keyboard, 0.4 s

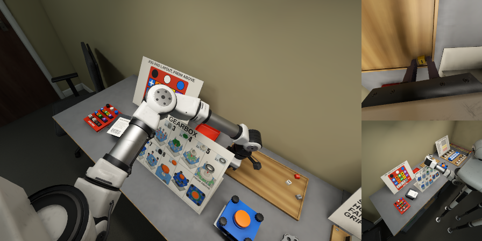R 229 700 364, -17 98 8, -47 -1 -88, 25. Base. Camera 727, 2 74 67, 100 -2 0

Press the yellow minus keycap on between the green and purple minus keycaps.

> f4 x16
